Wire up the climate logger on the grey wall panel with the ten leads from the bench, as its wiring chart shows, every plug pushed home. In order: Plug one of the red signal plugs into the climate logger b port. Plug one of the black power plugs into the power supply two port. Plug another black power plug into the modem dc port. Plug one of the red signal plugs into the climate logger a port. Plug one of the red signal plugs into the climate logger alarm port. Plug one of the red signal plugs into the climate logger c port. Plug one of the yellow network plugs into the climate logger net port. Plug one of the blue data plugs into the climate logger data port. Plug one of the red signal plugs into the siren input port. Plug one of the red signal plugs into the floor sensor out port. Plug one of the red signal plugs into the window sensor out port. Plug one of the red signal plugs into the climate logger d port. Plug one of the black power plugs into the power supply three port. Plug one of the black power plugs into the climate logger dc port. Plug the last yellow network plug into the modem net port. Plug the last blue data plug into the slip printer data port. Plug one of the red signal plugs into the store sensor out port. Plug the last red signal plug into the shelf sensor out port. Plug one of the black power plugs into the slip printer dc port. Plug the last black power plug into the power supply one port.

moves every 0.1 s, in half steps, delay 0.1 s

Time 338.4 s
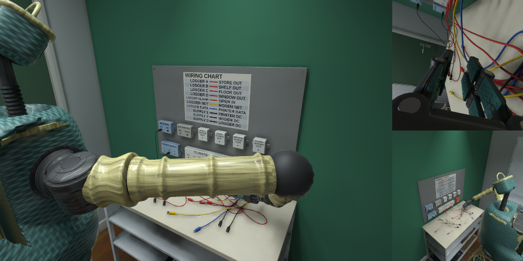C520 R540668485427534560529594483027e552569365

R480500504469492450500e488404523
R481500505469494448500e484404531
R480502507471494446500e476386559
R478500505471492446500e465374586
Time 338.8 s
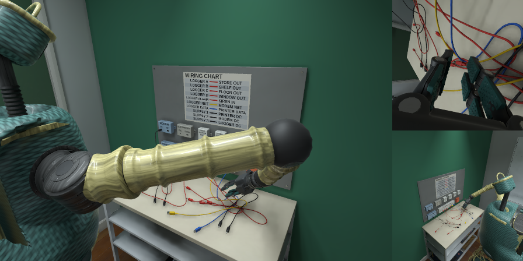C520 R535668486445570546562571467027e549548372

R477500506472488448500e457380598
R475500508473486449500e449390608
R468498508477476454500e441398617
R452498511485458460500
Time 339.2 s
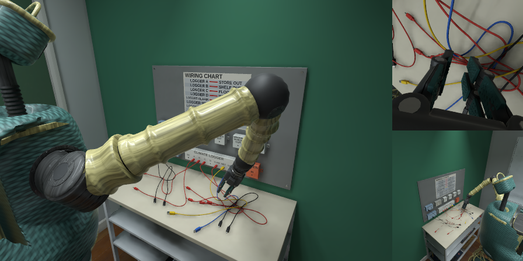C520 R530668487470592527586538466027e539525393

R436498517492440468500e436434616
R426498518495428475500e444456599
R424498519497424481500e458472577
R426498518500422482500e463480565
